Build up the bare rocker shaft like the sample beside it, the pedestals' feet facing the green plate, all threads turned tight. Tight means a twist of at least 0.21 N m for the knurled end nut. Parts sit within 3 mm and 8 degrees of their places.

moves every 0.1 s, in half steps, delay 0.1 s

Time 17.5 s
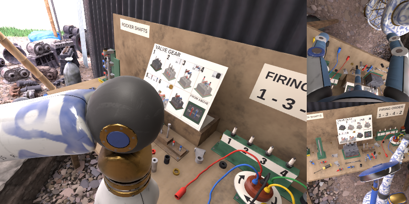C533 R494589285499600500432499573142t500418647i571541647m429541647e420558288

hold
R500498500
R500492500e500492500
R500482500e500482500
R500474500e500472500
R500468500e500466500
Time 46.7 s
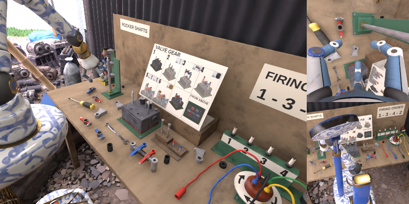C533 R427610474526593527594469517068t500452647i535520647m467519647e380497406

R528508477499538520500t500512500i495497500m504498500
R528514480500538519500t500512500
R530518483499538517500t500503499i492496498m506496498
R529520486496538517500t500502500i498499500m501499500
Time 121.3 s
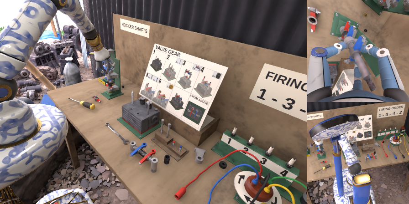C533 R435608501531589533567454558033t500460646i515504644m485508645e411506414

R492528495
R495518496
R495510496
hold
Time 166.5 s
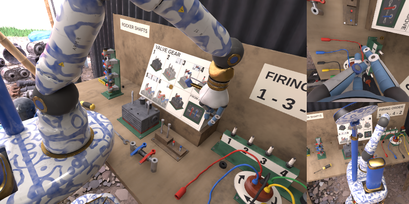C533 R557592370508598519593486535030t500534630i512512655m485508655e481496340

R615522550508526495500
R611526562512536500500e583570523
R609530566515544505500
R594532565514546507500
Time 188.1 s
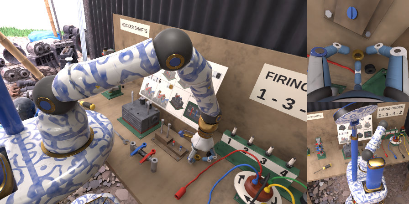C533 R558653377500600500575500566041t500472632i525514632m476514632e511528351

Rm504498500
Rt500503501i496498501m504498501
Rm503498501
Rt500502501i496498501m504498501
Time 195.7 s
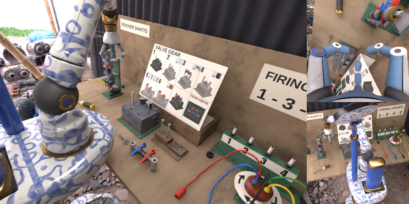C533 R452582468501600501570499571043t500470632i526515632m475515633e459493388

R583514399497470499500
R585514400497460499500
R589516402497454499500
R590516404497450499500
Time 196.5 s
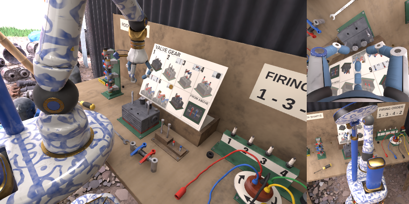C533 R489589428500600501515499599043t500470632i526515632m474515633e458485363

R597522414499438498500
R598524416499438498500
R598526420499438498500
R602528422498440497500
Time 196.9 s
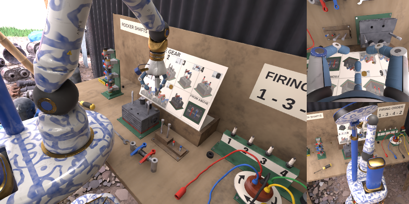C533 R510594410499600501471499596043t500470632i526515632m474515633e467488356

R603530424498442497500
R604532429499444498500
R606534432499446498500e577548453
R607540436498450497500
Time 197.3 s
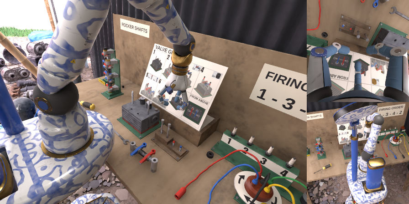C533 R531600394499600501435499576043t500470632i526515632m474515633e482495347

R607544441498454497500
R608550450499460498500
R609558456499470498500
R602568470499484498500
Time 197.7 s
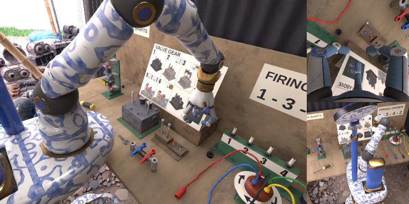C533 R554609382499600501414499552043t500470632i526515632m474515633e498510340

R591578487
R570594502
R548606512
R525596513
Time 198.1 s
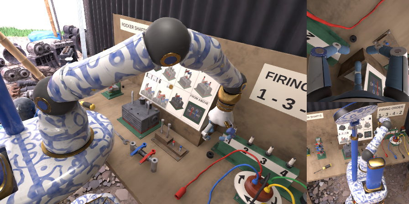C533 R571627380498600501412498548043t500470633i526515632m474515633e511529343

R507574507
R500544504
R498522504
R499508503499500498500
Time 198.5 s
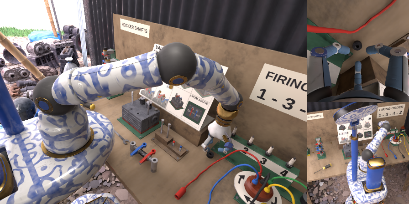C533 R573640381499600500412499548043t500470633i526515632m474515633e514535345

R500502500
hold
hold
hold
R501520502
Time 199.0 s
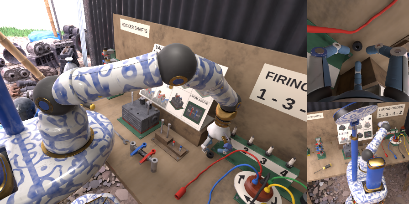C533 R573641381500600500412500548043t500470633i526515632m474515633e514535345

R503540501
R501550502
R501544502
R500532500
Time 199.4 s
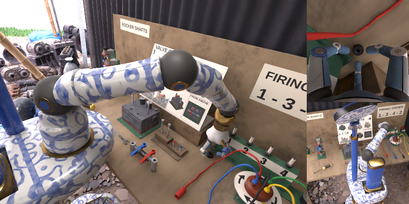C533 R573649381499600500412499548043t500470633i526515632m474515633e516541346

R499520498
R500508500
hold
R500500500
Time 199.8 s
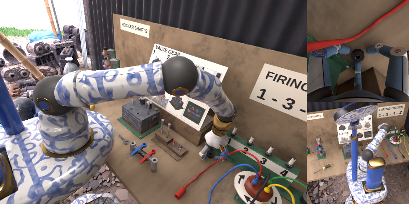C533 R573653381500600500412500548043t500470633i526515632m475515633e517543347

Rm499500500
Rt500504500i498499500m502498500
Rt500506500i496498500m504497500
hold
Rt500504500i496498500m504498500
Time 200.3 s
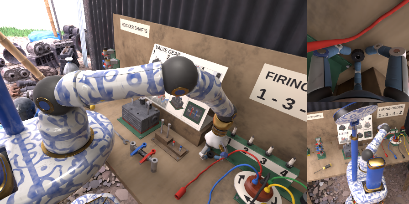C533 R573653381500600500412500548036t500475632i523513632m477513632e517543347

Rt500503500i496498500m504498500
Ri496498500m504498500
Rt500503500i496498500m504498500
Rt500503500i496498500m504498500
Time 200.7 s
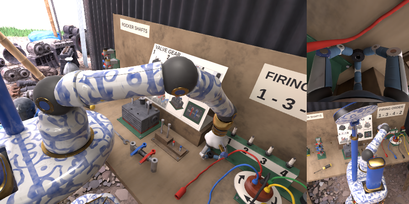C533 R573653381500600500412500548027t500479633i519511633m481511633e517543347

Rt500501499i497498499m503498499
Rt500505496i491494494m509495494
Rt500510492i485491488m515491488
Rt500512492i483491487m517491487
Ri484492489m516491489
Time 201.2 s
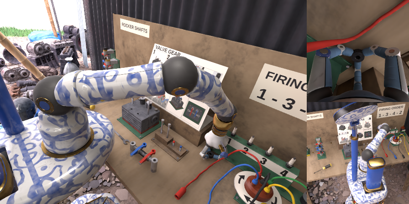C533 R573653381500600500412500548024t500480631i518510631m483510631e517543347

Rt500511494
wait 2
R500482500e497492492
R500460500
R499430498
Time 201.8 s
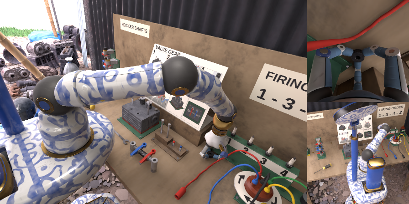C533 R573650381500600500412500548024t500480631i518510631m483510631e516540345

R498408501
R490390495
R477382491
R453386494500496500500
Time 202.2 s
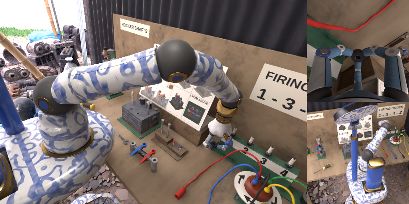C533 R572631380500600500412500548024t500480631i518510631m483510631e509526343

R428396503501492502500
R410410520501482502500
R401424535499472503500e435426492
R395438548499466503500e438438499
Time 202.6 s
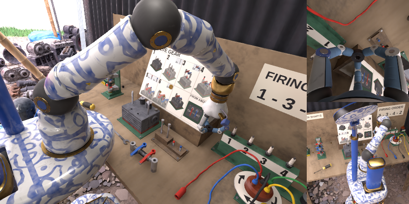C533 R556610382501600500408501539024t500480631i518510631m483510631e495507340

R396446557499462503500e441446507
R396452564499458503500
R396458571499456503500
R397464576501454502500
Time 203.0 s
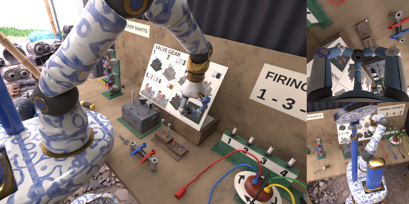C533 R535599394501600500401501512024t500480632i518510631m483510631e483496343

R398468582501454502500
R400472585499452503500
R401474587500450504500
R404476588502450503500
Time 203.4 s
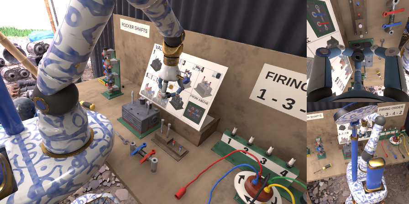C533 R513592411501600499402501478024t500480632i518510631m483510632e476492350

R405478589501450502500
R406478594501448502500
R407480595501448502500e524516549
R411482595501450502500e527520556
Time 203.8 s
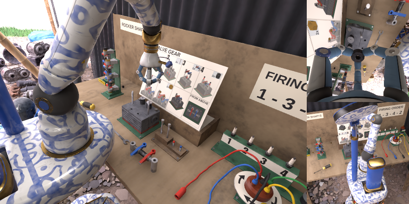C533 R494587430501600500417500444024t500480632i518510631m483510631e478493359

R412482597501452502500
R412484597501452502500
R415484597501454502500
R416484599501456502500
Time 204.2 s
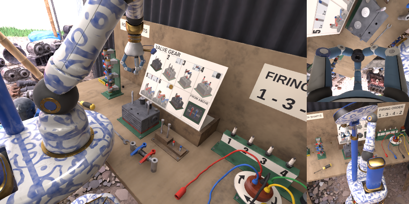C533 R475584450500600499442499419024t500480632i518510631m483510631e481498375

R416486599501456502500
R417488601502458499500
R419488600502462499500
R419488600503464501500
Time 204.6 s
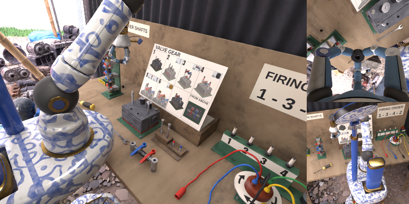C533 R458581471500600499470499405024t500480632i518510631m483510631e478507397

R420490601503468501500
R420496601503478501500
R423504595502490499500
R445516566
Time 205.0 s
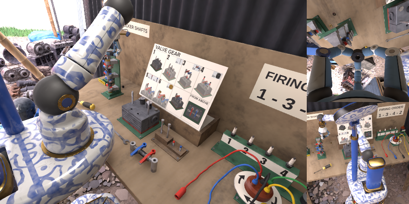C533 R440580492500600499489499401024t500480632i518510631m483510631e464520418

R469524537m515490489
R491518515
R499508506503500501500
hold
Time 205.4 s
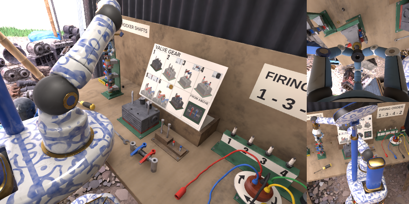C533 R434584499500600499490499401024t500479632i518510631m483510631e459524422

hold
hold
hold
hold
R503508501499500503500
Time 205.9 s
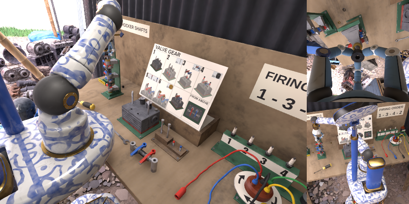C533 R434584499500600500490500401024t500479632i518510631m483510631e459524422

R502516503
R502516503
R500512500
R501508497
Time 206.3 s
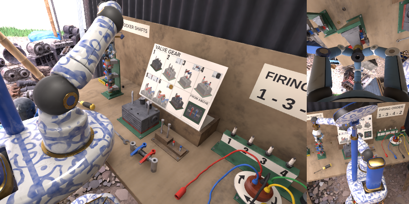C533 R434587500499600499490499401024t500479632i518510631m483509631e460525423

R502508499
hold
hold
hold
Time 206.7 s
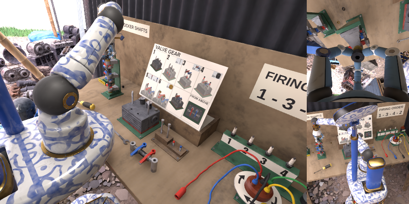C533 R434588500499600499490499401024t500479632i517510631m482509632e460525423

hold
R500502500500542500500e500502500
R500504500500586500500
R501506502499608498500
R501504502499614498500
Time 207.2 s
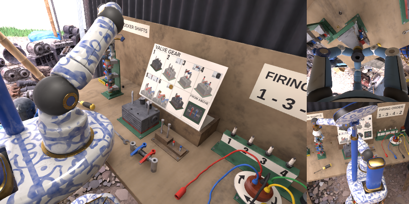C533 R434589500499600500452499412024t500480632i517510631m482509632e459525422

R503502501500616500500
R503500501500618500500
R503500501500618500500
R503500501500618500500e491490497
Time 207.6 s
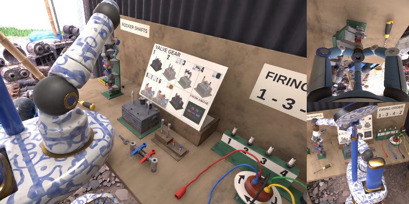C533 R434589500500600500402500478024t500480631i518510631m483510632e456521422

R506500501500618500500
R506500501500618500500
R504500500500618500500
R504500500501618502500
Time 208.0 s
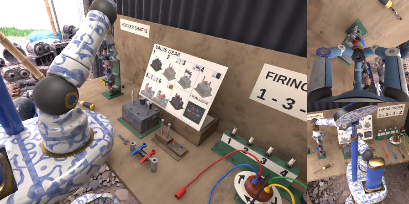C533 R434590500500600500420500559024t500480631i518510631m483510632e453519421

R504500500501618502500
R504500500500620500500
R504500500500620500500
R504500500500618500500
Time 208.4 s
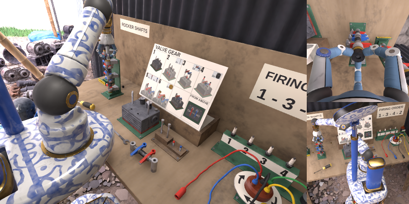C533 R434590500500600500493500600024t500480632i518510632m483510632e449517420

R504500500501618502500e489494498
R503500498501618502500
R503500498500618500500
R503500498500618500500
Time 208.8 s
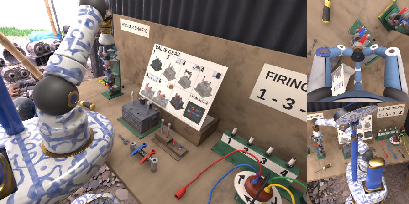C533 R434590500500600500571500570024t500480632i518509632m483510632e445516420

R503500498500618500500
R502500499500618500500
R502500499500618500500
R502498499501618502500
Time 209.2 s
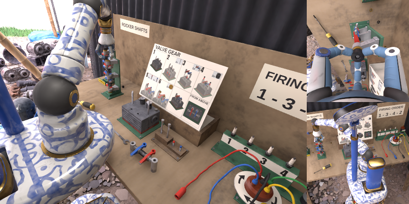C533 R434590500500600500600500492024t500479632i518509632m483509632e441515420

R502498499500618500500
R502498499500616500500
R500498500500604500500
R501498502500586500500e490500499
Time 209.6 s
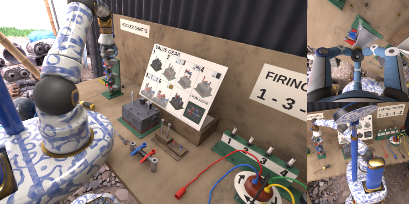C533 R434590500499600500560500420024t500479632i518509632m483509632e436514419

R501498502500550500500
R503498501502518499500
hold
hold
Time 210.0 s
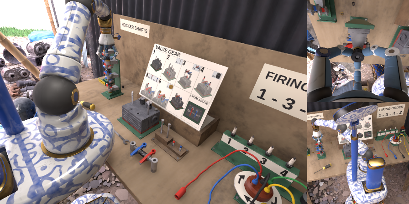C533 R434590500500600500532500405024t500479632i518510632m483509632e436514419

Rt500508495i487494492m512492492
R504498502t500503499i495498498m504497498
Rt500499500i501500500m500500501
R503500501500492500500t500498500i501500500m499500500
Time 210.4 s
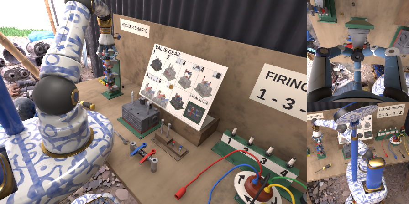C533 R434590500500600500532500405026t500479632i518510632m481510633e436514419

R503500501500456500500t500498500i502500500m499501500
R503502501499416498500t500498500i502501500m499501499
R500502500499390498500t500497500i503501500m499502499
R500500500500382500500
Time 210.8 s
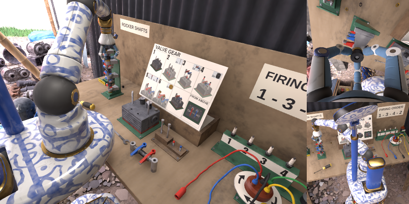C533 R435590500500600500575500434031t500476632i520511632m479511632e438514420

R500498500500380500500
R500500500500378500500i501501500m499501500
R499500498499378498500
R499498498499378498500
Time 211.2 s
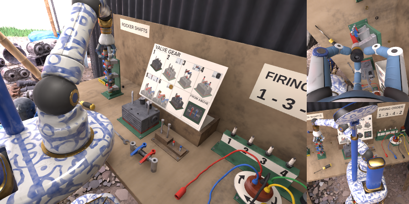C533 R435590500500600500599500516034t500474632i522512632m478512632e442515420

R500498500500380500500e527506502
R500500500500380500500i500501500
R502502499500378500500
R499500498500378500500
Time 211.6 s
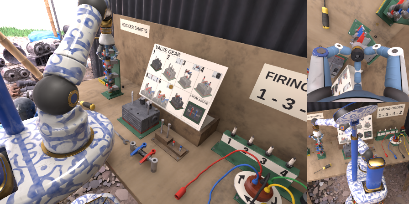C533 R435590500500600500550500587035t500474632i522513632m478512632e447516420

R499500498499380498500
R500500500499380498500
R500500500500378500500
R502500499500378500500
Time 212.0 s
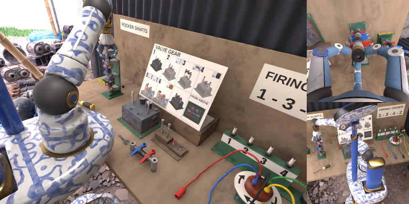C533 R434590500500600500464500593035t500474632i522513632m478512632e451518420

R501500497500378500500e524514504
R499500498499378498500
R500500500500380500500
R502498499500380500500
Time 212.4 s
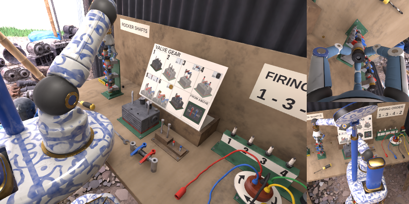C533 R435590500500600500405500531035t500474632i522513632m478512632e455520421

R502500499500378500500
R500500500500378500500
R500500500502380499500
R500500500502380499500e518516505
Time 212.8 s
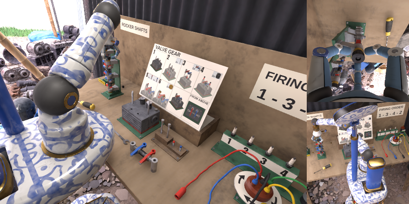C533 R435590500500600500416500446035t500474632i522513632m478512632e458523422

R500500500500378500500
R500500500499380498500
R500500500502394499500
R500500500500412500500
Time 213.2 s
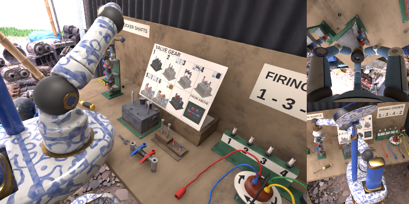C533 R435590500500600500484500401035t500474632i522513632m478512632e461526423

R500500500500448500500
hold
hold
R502500499500500500500
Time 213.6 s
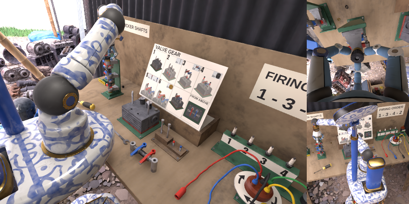C533 R435590500500600500507500400035t500474632i522513632m478512632e461527423

hold
hold
R500498500t500503500i498499500m502499500
R499498503t500505500i496497500m504498500
hold
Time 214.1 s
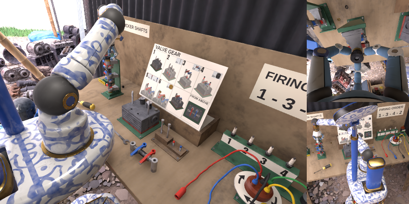C533 R435590500500600500507500400031t500477632i520512632m479512632e461527423

Rt500504500i496497500m500501500
Rt500503500i496498500
R500500500500508500500t500499500i499500500m501499500
R500500500500544500500t500504497i493496495m510493495
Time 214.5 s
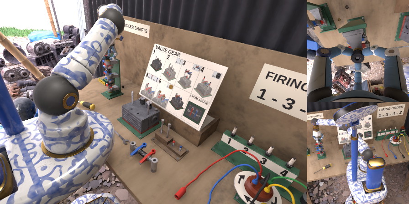C533 R435590500500600500505500400028t500479633i517510633m479513633e461527423

R500500500500582500500t500508494i487493490m516490490e496494498
R500500500500608500500t500511493i485492488m517489488
R502498499500618500500t500511493i483491487m517488487
R500498500500622500500t500512493i481491487m518487486
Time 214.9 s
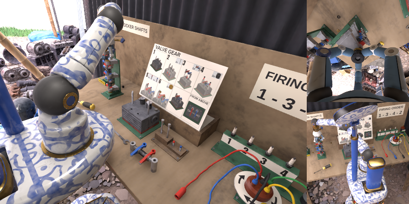C533 R435590500500600500439500421024t500481631i517508631m482512632e459524422

R501496502501622502500t500513492i480491486m519486485
R501496502501622502500
R501496502500622500500e487490499
R501496502500622500500t500512492
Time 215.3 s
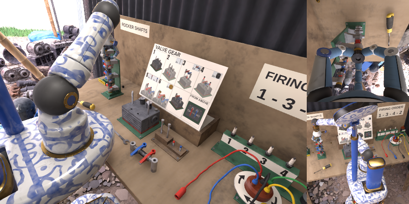C533 R434590500500600500400500497023t500481631i517508631m483512631e456521421

R502496503500624500500
R502496503501624502500
R502496503501622502500
R504496502501622502500
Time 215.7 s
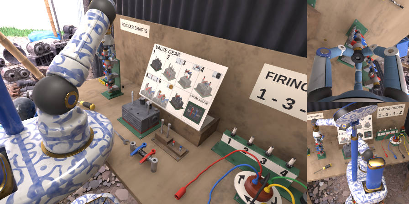C533 R434590500500600500434500575023t500481631i517508631m483512631e453519421

R504496502500622500500i479493485m517485485
R504496502498622501500
R504496502501624502500
R504496502501624502500e486494497
